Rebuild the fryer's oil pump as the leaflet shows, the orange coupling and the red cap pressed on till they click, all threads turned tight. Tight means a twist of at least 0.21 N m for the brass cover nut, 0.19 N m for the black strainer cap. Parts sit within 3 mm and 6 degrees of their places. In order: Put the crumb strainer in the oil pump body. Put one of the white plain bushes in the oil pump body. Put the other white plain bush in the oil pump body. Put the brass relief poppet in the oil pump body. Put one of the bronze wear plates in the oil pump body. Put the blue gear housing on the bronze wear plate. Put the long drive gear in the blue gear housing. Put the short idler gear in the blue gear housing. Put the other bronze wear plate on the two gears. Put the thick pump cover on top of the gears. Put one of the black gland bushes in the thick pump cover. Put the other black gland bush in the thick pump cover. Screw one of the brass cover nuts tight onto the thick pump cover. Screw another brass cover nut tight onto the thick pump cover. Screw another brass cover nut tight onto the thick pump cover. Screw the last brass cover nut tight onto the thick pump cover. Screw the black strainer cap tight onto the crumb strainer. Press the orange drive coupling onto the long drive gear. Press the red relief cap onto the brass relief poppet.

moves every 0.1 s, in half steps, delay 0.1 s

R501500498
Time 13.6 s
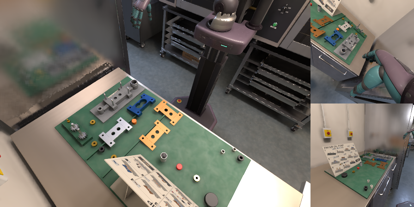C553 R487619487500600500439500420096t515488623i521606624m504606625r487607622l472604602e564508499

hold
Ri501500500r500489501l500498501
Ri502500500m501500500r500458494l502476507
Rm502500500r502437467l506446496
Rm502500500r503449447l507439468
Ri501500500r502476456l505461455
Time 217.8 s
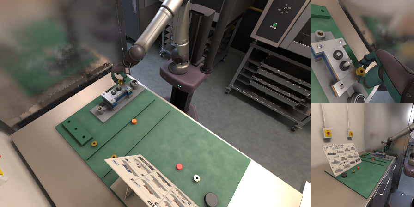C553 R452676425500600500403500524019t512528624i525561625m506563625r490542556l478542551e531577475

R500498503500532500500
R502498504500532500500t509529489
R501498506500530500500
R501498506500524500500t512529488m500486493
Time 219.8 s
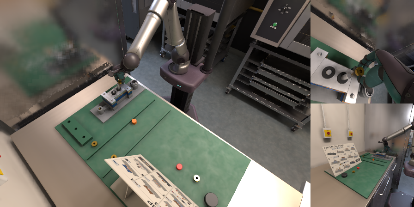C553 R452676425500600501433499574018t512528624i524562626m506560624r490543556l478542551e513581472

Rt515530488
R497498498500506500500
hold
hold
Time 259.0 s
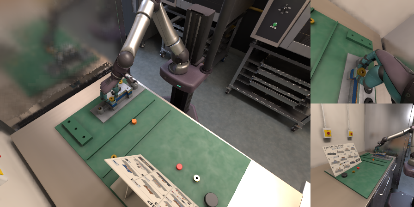C553 R445675391500600499415499448022t514527623i524562625m507567627r490543556l478542551e497590485

R499494504500490500500t500495500i499505500m501505500
R499496504500478500500t501492500i500511500m500508499r500500503l500499504
R499500504500468500500t501495501m499505499r500499504l500499503
R498500506500464500500i500506500m499502499r500498507l501498506e463536545
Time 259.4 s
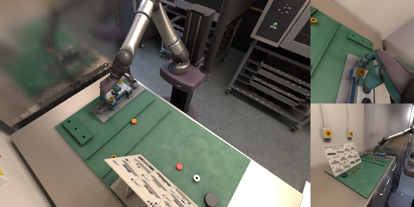C553 R445675391500600499420499440038t515520624i524572625m507574626r490542559l478541553e495592488

R498500506501464498500m499499499l500500503
R498500506501466498500r500501503l500500503
R499500504500474500500r500500502l500500502
R500498503r500500502
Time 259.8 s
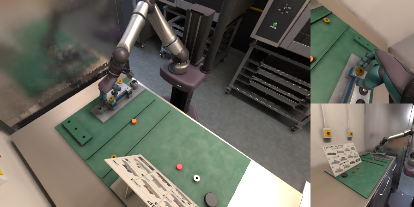C553 R444675392500600500433500426039t515520624i523573625m506574625r490542564l478540557e489598494

Rr500499502
Rl501500501
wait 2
Rt500505500i500496500m500495500r500500501l500499501
hold
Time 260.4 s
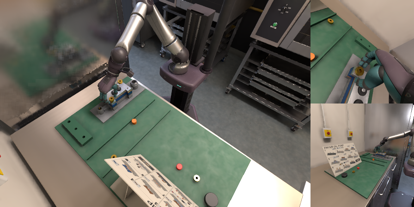C553 R444675392500600500435500424038t515520624i523573625m506573625r490541566l479540559e488599495

Rt500505500i500496500
Rt500504500i500496500m500495500
Rt500504500i500496500
Rt500504500i500496500m500495500
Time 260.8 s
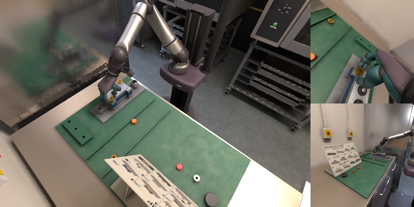C553 R444675392500600500435500424026t515526624i523568625m506567625r490541566l479539560e488599495

Rt500499500i500496500m500495500
Ri500501500m500495500
R502500501t500501500i500499500m501500500
Rt501512497i499495499m500496498r500500498l500501499
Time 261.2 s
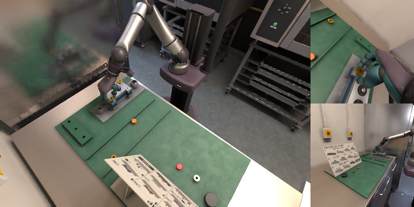C553 R444675392500600500435500424024t515526625i524566625m506563626r490541566l479539560e488599495

Rt501521494i499490497m500492496r500500497l501500497
Rt501518495i499492498m499492497
Rt502519494i499490497m499492496r500500497l501501497
R503498500r500500497l501500497
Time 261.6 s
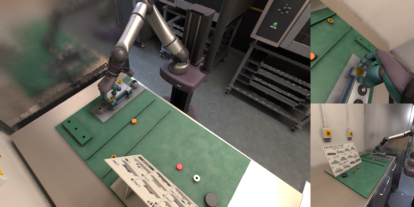C553 R444675392500600500435500424019t515529624i524565625m506561624r490540563l479539557e488599495

R503498500500506500500m500493497
R503498500500516500500m500494498r500500497l500500498
R503498500500526500500t502520494i498489497l500500498
R503498500500532500500t503523492i498488496m500492497r499500497e530468465
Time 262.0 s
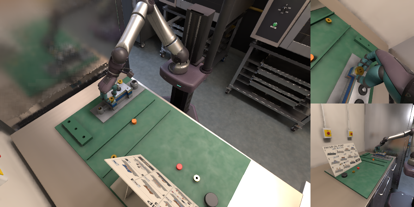C553 R444675392500600500430500429019t514529624i524565625m506561624r491540560l479539554e491596493

R503498500500528500500t504525491i498487496m500491496l500501498
Rt505527490i498487495m500490495r500501498
hold
Rt506526490r500501499l500501499
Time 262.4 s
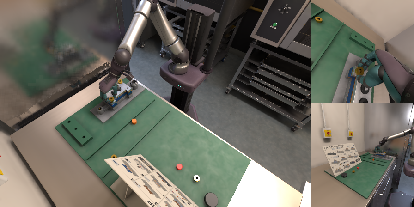C553 R444675392500600500422500438018t513529624i524564625m506561624r490541557l479540552e494593490

hold
hold
R503498500500508500500t506526490i498486496m500491496r500501499l500501500
R504498498500518500500
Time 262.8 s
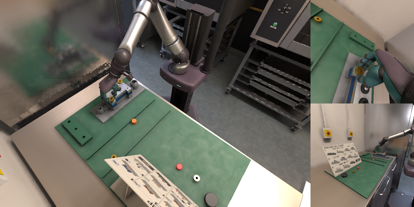C553 R444675392500600500421500439018t513530624i524564625m506561624r490541557l478541551e494593489

R504498498500528500500
R502498497500536500500
R502498497500538500500
R502498497500540500500t508526490i497486495r499501499
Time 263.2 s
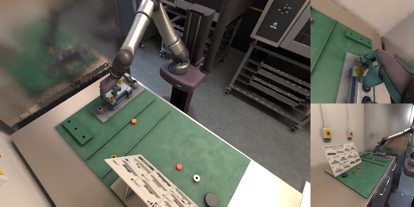C553 R444675392501600500412500453018t513530624i524564625m506561624r490542556l478542551e498589483

R502498497500540500500e513488460
R502498497500542500500
R502498497500542500500
R502498497502542501500
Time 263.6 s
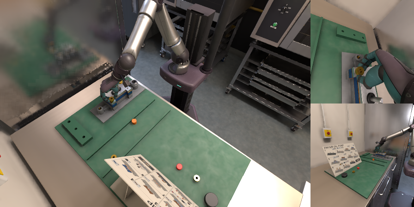C553 R445675392501600500403501474018t513529624i524564625m506561624r490543556l478542551e500587477

R502498497502540501500
R502498497500540500500e493504467
R501498496499540502500
R500498497499540502500
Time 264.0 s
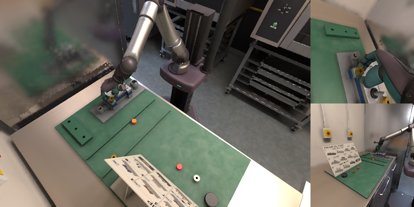C553 R445675392501600500400501497018t513529624i524564625m506561624r490543556l478542551e500587472

R500498497500542500500t509527490m500491497
R500498497500542500500
R500498497500542500500
R500498497500540500500e480514467
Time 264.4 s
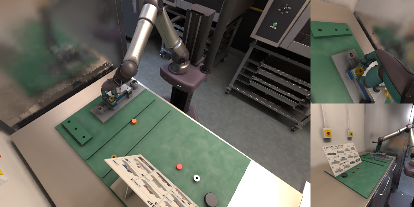C553 R445675392500600500402500519018t514529624i524564625m506561625r490543556l478542551e499588466

R500498497500540500500
R498498496500540500500
R498498496500542500500
R498498496500542500500
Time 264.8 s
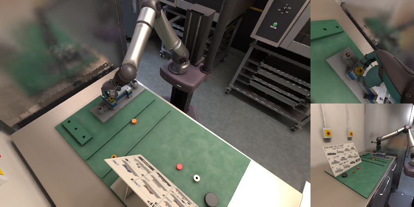C553 R445675392500600500409500541018t513529624i524564625m506561625r490543556l478542551e496590461

R497498498500542500500
R497498498500542500500
R497498498499542502500t511527490
R497498498499542502500e480520470
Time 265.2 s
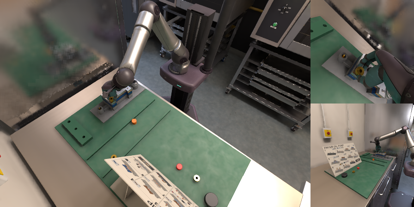C553 R445675392501600500420500560018t513529624i524564625m506561625r490543556l478542551e494593456

R498498499500534500500
R496498499500522500500
hold
Rt512528489m499490495
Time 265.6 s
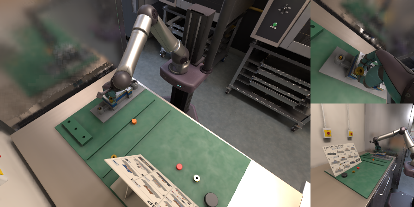C553 R445675392500600500430500571018t513529624i524564625m506561625r490543556l478542551e492595453

hold
R496498499
Rt510521493i498489496m500493497
Rt504507498i499496499m500498499
R497496500t500499500i500501500m500501500
R497494500t500497500i500503500m500503500
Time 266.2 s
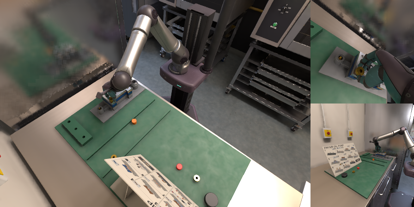C553 R445675392500600500430500571020t512528624i524564625m505562625r490543556l478542551e492595453

R497494500500498500500t501496500i500505500m500505500
R499498502500486500500t503492500i500510500m501511500r500498504l501498503
R499502504500470500500t503492500i500506500m501511500r500499504l500499503
R501502506500460500500t502496500m501506500r500498507l500499504
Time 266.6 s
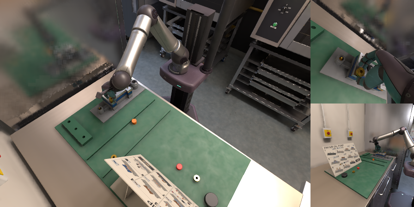C553 R444675391500600500426500567037t514520624i524573625m506572625r490541559l478541553e493594454

R502500504500454500500l500499502
R502500504500452500500t500501500r500500504l501498504e515484539
R500498503500450500500r500500502
R502500501500450500500r500500502
